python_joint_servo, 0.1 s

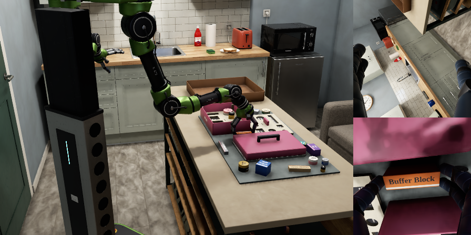R joints 30 12 86 -12 -59 -161, 526 -505 43, 0 0 -100, -69 73 0, 78, tips 0 -48 146, 12 46 147, -12 46 146. L joints 26 -3 142 0 -109 -48, 499 350 315, 89 -10 -45, -36 45 -82, 126, tips 0 75 145, 12 -74 147, -12 -74 147. Torso joints 756. Base. Camera -1055 -1222 827, 75 54 -38, 58 -82 -2
right.servo_j([0.531, 0.209, 1.497, -0.211, -1.035, -2.816])
right.gripper.move(0.078)
right.move_thumb(0.000, -0.048, 0.146)
right.move_index(0.012, 0.046, 0.147)
right.move_middle(-0.012, 0.046, 0.146)
left.servo_j([0.456, -0.054, 2.476, 0.005, -1.903, -0.831])
left.gripper.move(0.126)
left.move_thumb(0.000, 0.075, 0.145)
left.move_index(0.012, -0.074, 0.147)
left.move_middle(-0.012, -0.074, 0.147)
torso.move(0.756)
base.move(0.000, 0.000, 0.000)

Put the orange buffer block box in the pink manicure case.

right.gripper.move(0.076)
right.move_thumb(0.000, -0.047, 0.145)
right.move_index(0.012, 0.045, 0.147)
right.move_middle(-0.012, 0.044, 0.146)
